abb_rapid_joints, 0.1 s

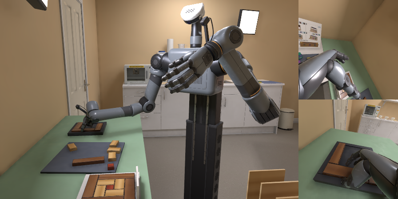R joints 0 15 26 81 -28 -86 131, 354 -654 38, 29 -35 -89, -83 -55 -6, 26, tips 17 18 123, 26 75 124, 6 44 64, -14 43 56. L joints 28 40 3 127 56 -86 99, 585 180 469, 25 -87 -43, -84 -42 35, 96, tips 17 13 122, 29 -106 123, 6 -107 125, -18 -107 121. Torso joints 800. Base. Camera 1163 552 524, -77 -61 -20, -62 78 0
T_ROB_R: MoveAbsJ [0.1,15.3,26.1,81.3,-28.3,-86.2,131.1], vmax, fine, tool0;
T_ROB_R: g_MoveTo 25.6;
T_ROB_R: Set_thumb [16.8,17.8,123.4];
T_ROB_R: Set_index [26.1,75.4,124.5];
T_ROB_R: Set_middle [5.6,44.5,64.1];
T_ROB_R: Set_ring [-13.5,42.7,56.4];
T_ROB_L: MoveAbsJ [27.9,40.3,3.5,127.1,56.4,-86.2,99.4], vmax, fine, tool0;
T_ROB_L: g_MoveTo 96.0;
T_ROB_L: Set_thumb [16.8,12.6,122.0];
T_ROB_L: Set_index [29.1,-106.0,123.5];
T_ROB_L: Set_middle [5.6,-106.9,124.6];
T_ROB_L: Set_ring [-18.0,-107.0,121.0];
Set_torso [799.5];
Set_base [0.0,0.0,0.0];

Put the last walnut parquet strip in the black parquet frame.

T_ROB_R: MoveAbsJ [-0.2,15.0,24.8,85.0,-28.4,-89.4,131.0], vmax, fine, tool0;
T_ROB_R: g_MoveTo 28.8;
T_ROB_R: Set_thumb [16.9,15.7,123.4];
T_ROB_R: Set_index [26.1,77.4,125.0];
T_ROB_R: Set_middle [5.6,43.5,71.1];
T_ROB_R: Set_ring [-13.6,39.7,63.4];
T_ROB_L: MoveAbsJ [28.0,40.3,3.6,127.1,56.5,-86.2,99.4], vmax, fine, tool0;
Set_base [-0.3,0.0,0.0];
